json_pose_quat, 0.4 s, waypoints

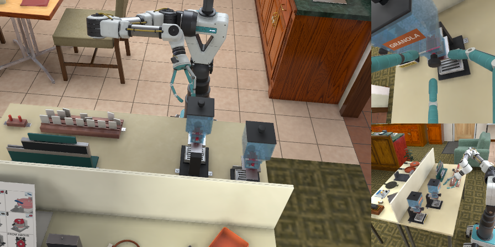R 491 -33 278, 71 34 -62, -36 -58 -73, 54, tips 0 -33 199, 29 17 199, -29 17 199. Camera 1705 33 1357, -70 -4 -71, -12 99 6
{"arm": {"position": [0.491, -0.033, 0.278], "rotation": [0.319, -0.837, 0.329, -0.300], "gripper": 0.054, "thumb": [0.000, -0.033, 0.199], "index": [0.029, 0.017, 0.199], "middle": [-0.029, 0.017, 0.199]}}

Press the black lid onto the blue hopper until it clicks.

{"arm": {"position": [0.507, 0.019, 0.213], "rotation": [0.159, -0.872, 0.228, -0.402], "gripper": 0.053, "middle": [-0.028, 0.017, 0.199]}}
